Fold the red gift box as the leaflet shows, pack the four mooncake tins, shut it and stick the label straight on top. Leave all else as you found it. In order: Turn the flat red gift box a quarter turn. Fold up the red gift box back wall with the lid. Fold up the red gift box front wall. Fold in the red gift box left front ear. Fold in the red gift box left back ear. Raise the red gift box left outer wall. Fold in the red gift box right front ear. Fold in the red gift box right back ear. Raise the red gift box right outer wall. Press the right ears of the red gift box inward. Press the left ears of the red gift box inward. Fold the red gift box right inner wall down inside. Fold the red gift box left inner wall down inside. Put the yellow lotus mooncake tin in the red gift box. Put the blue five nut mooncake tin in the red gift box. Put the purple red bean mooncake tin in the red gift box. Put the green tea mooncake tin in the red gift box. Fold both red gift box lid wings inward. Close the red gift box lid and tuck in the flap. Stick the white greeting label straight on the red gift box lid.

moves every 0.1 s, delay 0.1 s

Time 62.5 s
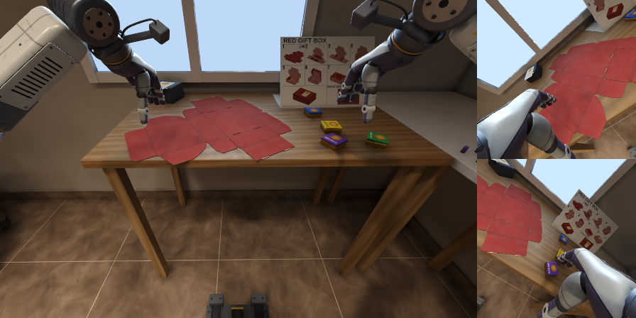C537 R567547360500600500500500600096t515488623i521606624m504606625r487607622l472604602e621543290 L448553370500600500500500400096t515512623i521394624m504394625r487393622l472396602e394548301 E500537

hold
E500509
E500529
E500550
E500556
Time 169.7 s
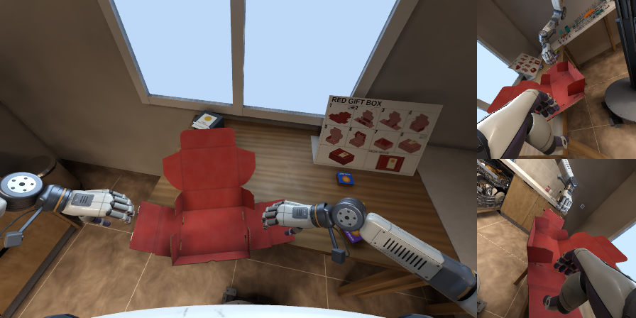C550 R533659309475597507406474524056t515512625i521582626m504583625r487584622l472584610e625609245 L414645309514599502402514487051t515486624i521420625m504420625r488420621l473418609e362569236 E500550

R507498503500508501500i500499500m500498500r500498500l500499500 L551497515497498514500m500501500
R508499504500509501500t500504500i500496500m500498500r500498500l500499500 L559499517498497515500
R509499505501509501500t500501500i500498500r500499500 L562499519498495515500
R509499506501510501500t500506500i500497500m500498500 L557501517498490513500
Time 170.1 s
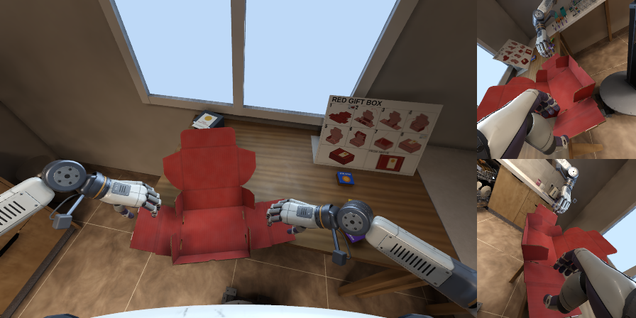C550 R536658311475596511411472536050t515515625i521579625m504580625r487581622l472583610e627607242 L436644316493600498402492483050t515486624i521420625m504420625r488420621l473418609e370592249 E500550

R508499505500510501500t500499500i500501500 L549503513498485510500
R508498504500510501500 L540506508499480506500
R508498503501509501500 L532507504499479504500
R509498504501509500500m500501500 L526507502499478502500
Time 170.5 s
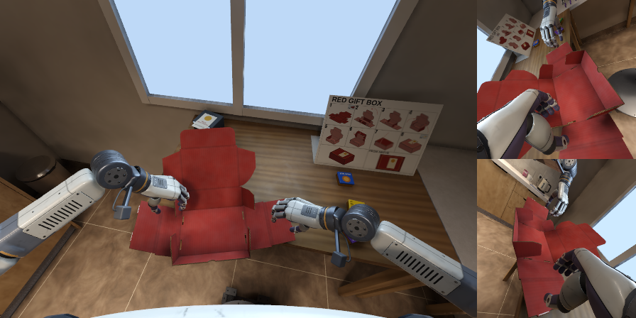C550 R539657312475596514416471545050t515515625i521579625m504579625r487580622l472582610e627606239 L450645319484598494408483465050t515486624i521420625m504421625r488420621l473418609e378603258 E500550

R509499504500510500500 L522507502499478501500
R509499505500510501500 L521508502500478500500
R508499505501510501500 L521508502500478500500
R508498504501509501500 L520507501501478500500
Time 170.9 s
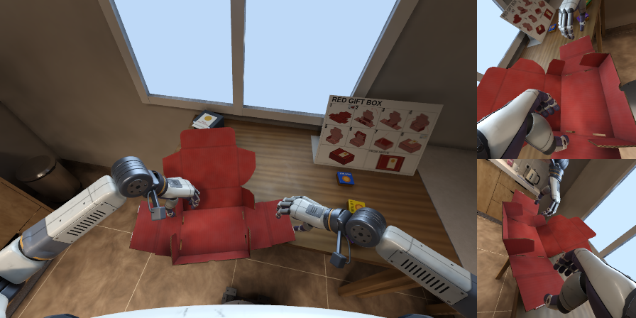C550 R542657314476596517422470556051t515514625i521580625m504580625r487580622l472582610e628606234 L459648320485598488422481440050t515486624i521420625m504421625r488420621l473418609e385610261 E500550

R508498504500509501500 L518507500501479499500
R506499503500507500500 L516506499502479498500
L515506499502479497500
R501500500 L513505499503479496500
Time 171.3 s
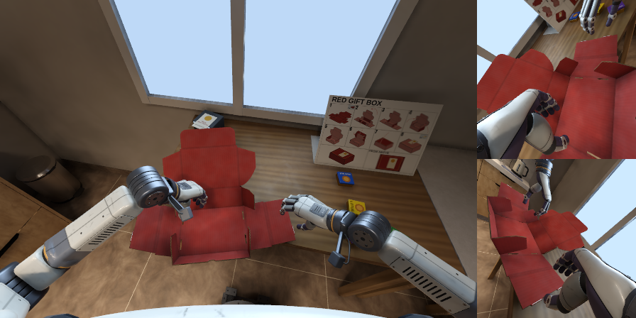C550 R545656316477595520429470564051t515514625i521580625m504580625r487580622l472582610e626608230 L467651320491599486445484418050t515486624i521420625m504421625r488420621l473418609e393619259 E500550

L511504499504479496500
L510504499504479495500
L510505498504480495500
L510509499504480495500
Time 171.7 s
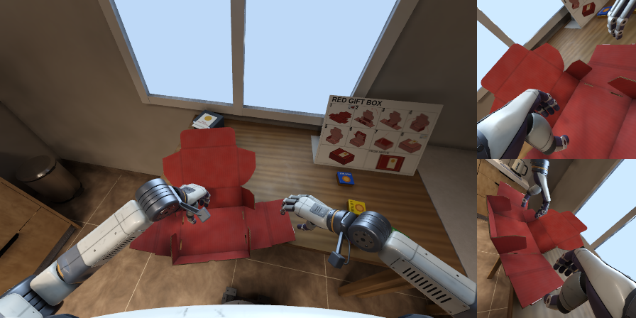C550 R545656316478595520429470564051t515514625i521580625m504580625r487580622l472582610e626608230 L472653320501599490469491406050t515486624i521420625m504421625r488420621l473418609e399625253 E500550

L510514500504480496500
L509525503504484496500
L507535506503489498500
L504542509
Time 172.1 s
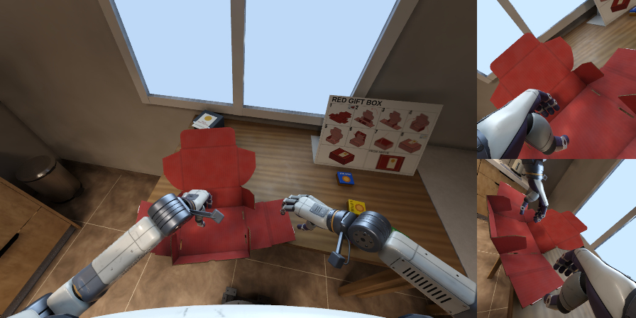C550 R545656316478595520429470564051t515514625i521580625m504580625r487580622l472582610e626608230 L475659321508600495488496401050t515486624i521420625m504421625r488420621l473418609e405630248 E500550

L503542509
L502534511
L502524513500500499500
L502512518
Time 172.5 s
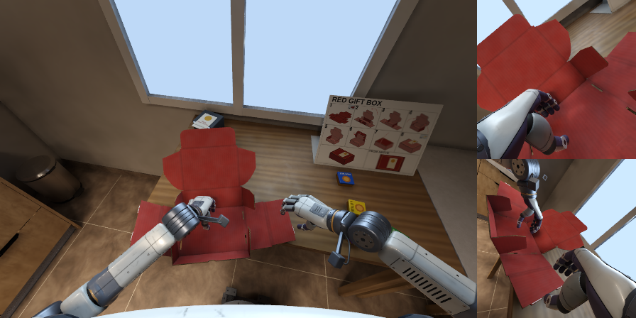C550 R545656316478595520429470564051t515514625i521580625m504580625r487580622l472582610e626608230 L476675325508600496491496400050t515486624i521420625m504421625r488420621l473418609e410633245 E500550

L503505522
L504500525
L504500526m500499500
L504500526
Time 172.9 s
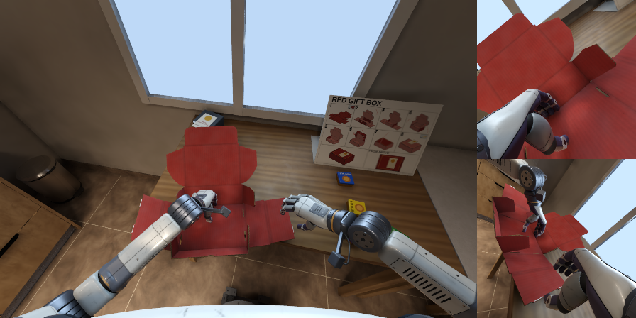C550 R545656316478595520429470564051t515514625i521580625m504580625r487580622l472582610e626608230 L477676333509600496491496400050t515486624i521420625m504421625r488420621l473418609e412633250 E500550

L504500525
L503500525
L503500525
L503500518
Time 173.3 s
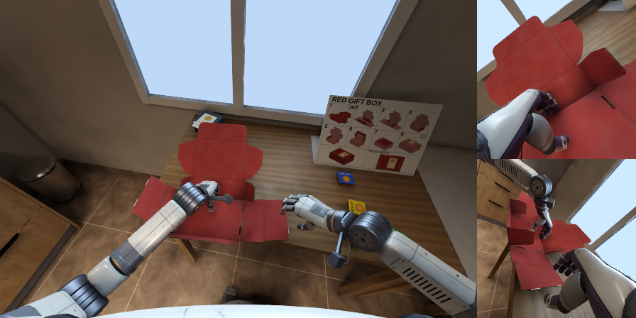C550 R545656316478595520429470564051t515514625i521580625m504580625r487580622l472582610e626608230 L479676342509600496491496400050t515486624i521420625m504421625r488420621l473418609e416633257 E500550

hold
hold
hold
hold
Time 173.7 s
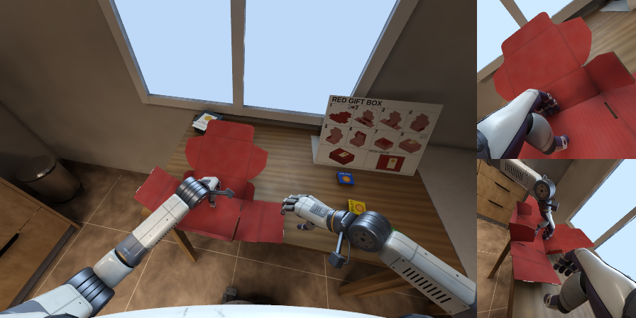C550 R545656316478595520429470564051t515514625i521580625m504580625r487580622l472582610e626608230 L479676346509600496491497400050t515486624i521421625m504420625r488420621l473418609e418633261 E500550

hold
hold
hold
L496497489500503501500
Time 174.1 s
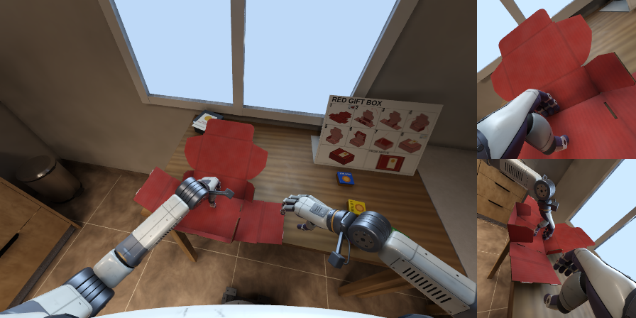C550 R545656316478595520429470564051t515514625i521580625m504580625r487580622l472582610e626608230 L479676346509600496491497400050t515486624i521421625m504420625r488420621l473418609e418633261 E500550

L492494479500506501500
L489494478501512501500
L489496486501517501500
L490498493500521501500
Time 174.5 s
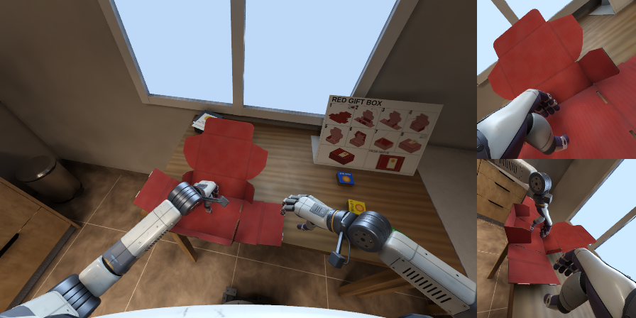C550 R545656316477595520429470564051t515514625i521580625m504580625r487580622l472582610e626608230 L476674339507600496481497402050t515486624i521420625m504420625r488420621l473418609e413632257 E500550

L491499497500521501500
L491500497500521501500
L491500497501521502500
L491500496500521502500
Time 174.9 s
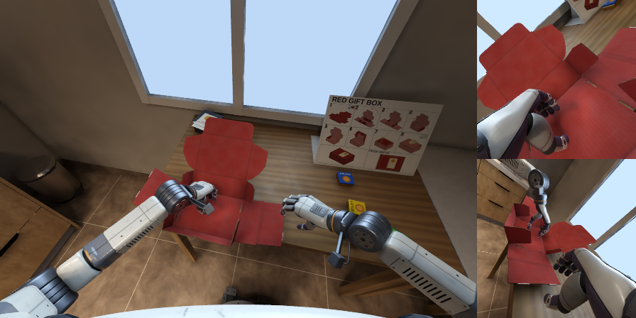C550 R545656316478595520429470564051t515514625i521580625m504580625r487580622l472582610e626608229 L473674337504600495454497411050t515486624i521420625m504420625r488420621l473418609e403626259 E500550

L491500497500521501500
L491500498500521501500
R498504499501500501500 L492500499501521501500
R491519495502501502500 L492500499501521501500
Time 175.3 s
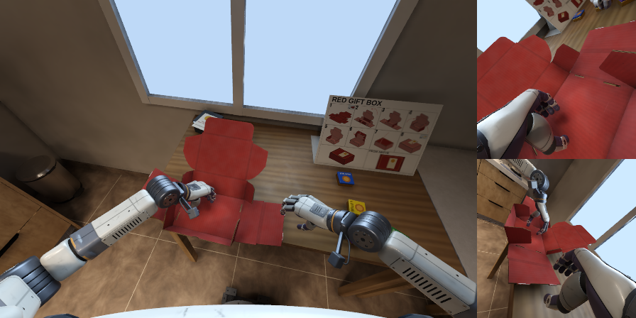C550 R545656316478595520429470564051t515514625i521580625m504580625r487580622l472582610e626608230 L469674336500600495431496427050t515486624i521420625m504420625r488420621l473418609e395619263 E500550

R482536490503503504500 L492499498500521501500
R473539491503503504500 L492499498500521502500
R469528496 L493499499500521502500
R468506504501500500500e467529497 L493500500501521502500
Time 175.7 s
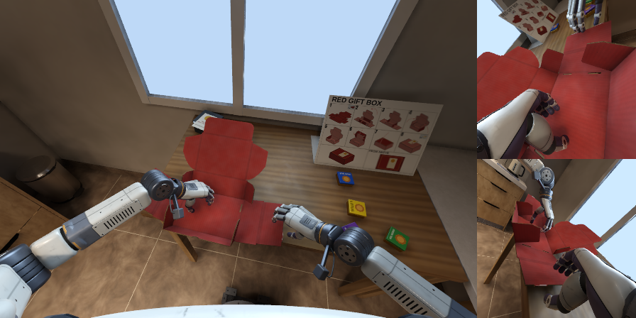C550 R538668314474593524432464564051t515514625i521580625m504580625r487580622l472582610e619615225 L466674336497600496414495449050t515486624i521420625m504420625r488420621l473418609e391614267 E500550

R470487508499499499500e470525503 L493501500501521501500
R473471511498498498500e475521512 L494503499500521501500
R476464511497497497500e480517521 L495506500500519501500
R475462512497496496500 L497511500500512501500
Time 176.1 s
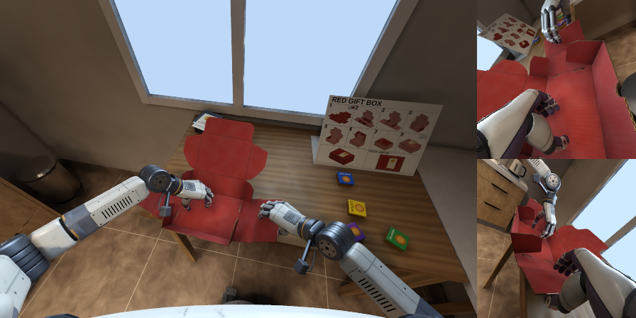C550 R527663316475594523431466564051t515514625i521580625m504580625r487580622l472582610e608625226 L464674336494600498403494475050t515486624i521420625m504420625r488420621l473418609e391611271 E500550

R472464513497496496500 L499515500
R468468514497496496500 L500513499
R464473514496496496500 L499508499
R460480516496496496500
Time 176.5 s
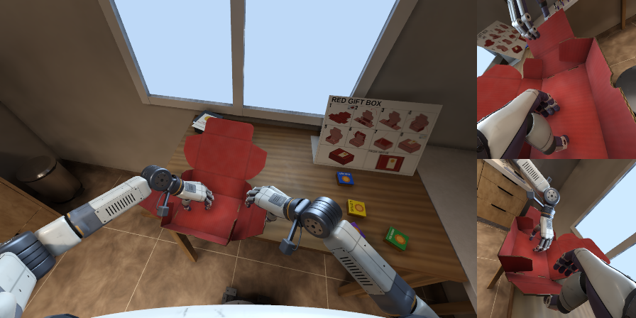C550 R516650321479596518426473561051t515514625i521580625m504580625r487580622l472582610e599631239 L463677337494600500402494482049t515486624i521422625m504422625r488420621l473418609e392611274 E500550

R458487518496496496500 Li500498501m501498501
R456495518497496496500 Li499497501
R456502517497497496500 Lm501497501
R456508515498497497500t500502500 Li499496501
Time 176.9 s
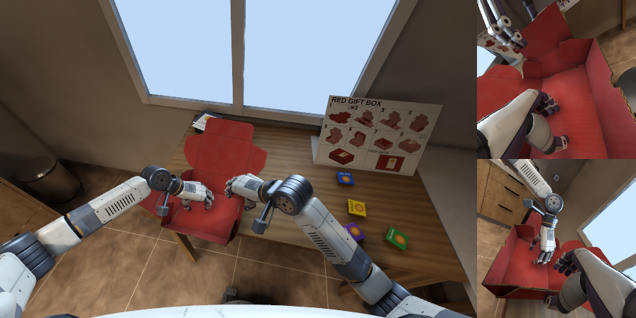C550 R498646327485598511421481558052t515513625i521580625m504580625r487580622l472582610e581635259 L464677336495600499402495482049t515486624i521422625m504421625r488420621l473418609e392611273 E500550

R462510513 Lm500497501
R490503504500500500500e497499506
R522493494501502502500t501502499e524498491 Li500496501
R545491487502503503500e542496477 Li500495501m500497501
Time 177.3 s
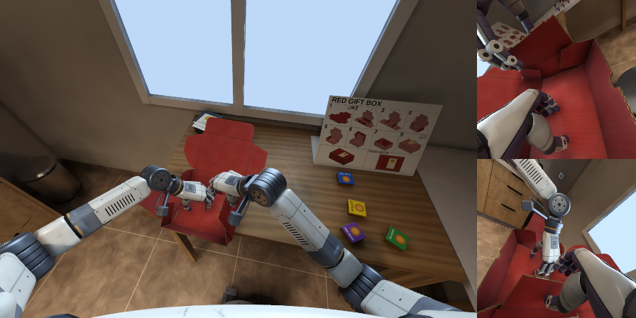C550 R491647330486598510420482557052t515513625i521580625m504580625r487580622l472582610e575636264 L464677336495600499402495482050t515486624i521421625m504420625r488420621l473418609e393611273 E500550

R550494484503503504500e546495466
R549497484503503504500
R548494484503503504500
R549483485502503503500t500500501 Li500494501m499497501
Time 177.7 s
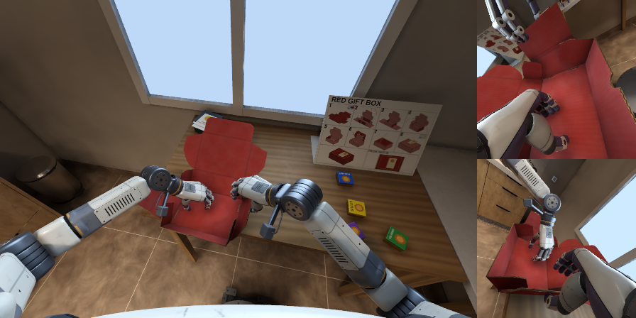C550 R509644324481597515424476560051t515514624i521580625m504580625r487580622l472582610e591633253 L463677336495600499402495482050t515486624i521422625m504420625r488420621l473418609e392611273 E500550

R545474487502503503500t500499501 Lm499498501
R530478493 Li500494501
hold
R501499501 Li500493500
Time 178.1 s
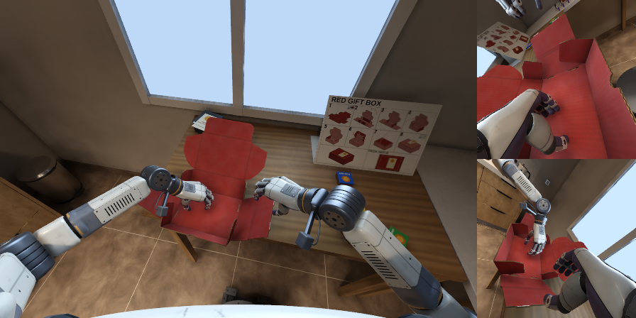C550 R523636319478596518426472561051t515514625i521580625m504580625r487580622l472582610e607626244 L463677337495600499402495482050t515486624i521422626m504420626r488420621l473418609e392611273 E500550

hold
Li500492500
hold
Lm500499500
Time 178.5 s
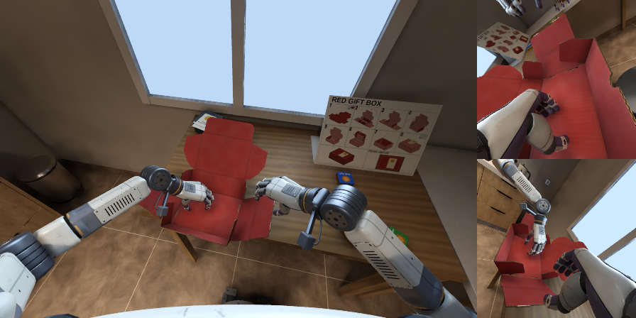C550 R523636319479596518426472562052t515514625i521580625m504580625r487580622l472582610e608626244 L463677336495600499402495482050t515486624i521421626m504419625r488420621l473418609e392611273 E500550

R501501504 Li500492500
hold
Li500492500
Li500492500
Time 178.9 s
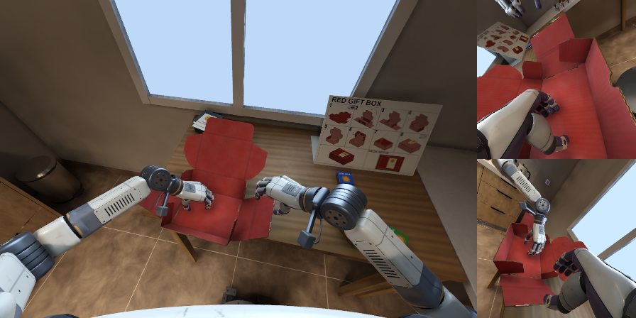C550 R524636319479596518426472562052t515514625i521580625m504580625r487580622l472582610e608625244 L463677336495600499402495482051t515486624i521421625m504419625r488420621l473418609e392611273 E500550

Lm500500501
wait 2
Li500492501 B502499498
Lm500500501 B503499495
B505499492
Li500490500 B507499490
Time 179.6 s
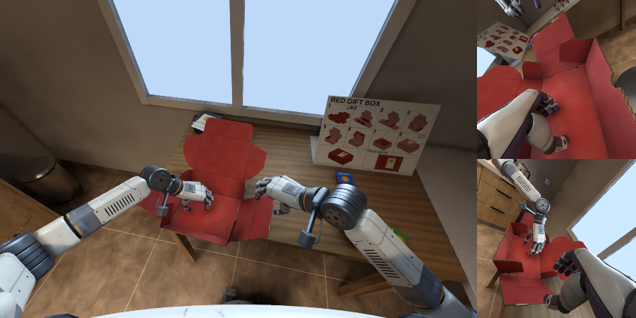C550 R524636320479596518426472562052t515514625i521580625m504580625r487580622l472582610e608625244 L463677336495600499402495482050t515486624i521421625m504421625r488420621l473418609e392611274 E500550

Li500491500m499498501 B508498489
B509498487
B510499486
L500508501500500502500 B511499485
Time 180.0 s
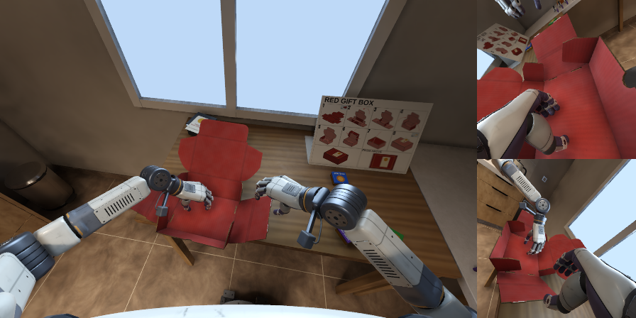C550 R524636320479596518426472562052t515514625i521580625m504580625r487580622l472582610e608625244 L463677336495600499402495482050t515486624i522420625m504422625r488420621l473418609e392611275 E500550

Li499493501m500496501 B510498485
Lm500495501 B510498485
Li498493501 B510499486
Li498492500m500495500 B509499487
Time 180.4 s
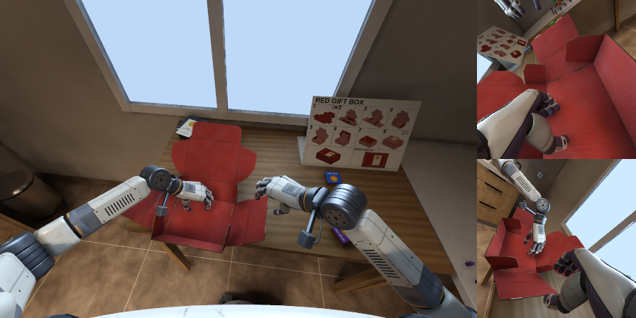C550 R524636319479596518426472562052t515514625i521580625m504580625r487580622l472582610e608625244 L463677336495600499402495483050t515486624i522420626m504421625r488420621l473418609e392611273 E500550

B507499489
B506499491
B505499493
Lm500499501 B504500495
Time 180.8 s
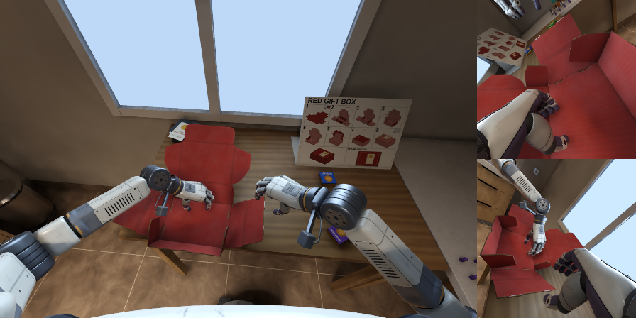C550 R524636319479596518426472562052t515514625i521580625m504580625r487580622l472582610e608625244 L464677336495600499402495483052t515486624i521419625m504418625r488421621l473418609e392611273 E500550

Lr499498501
Li500496500m500500501r499497501
Lm500500501
Li500499501r499497501
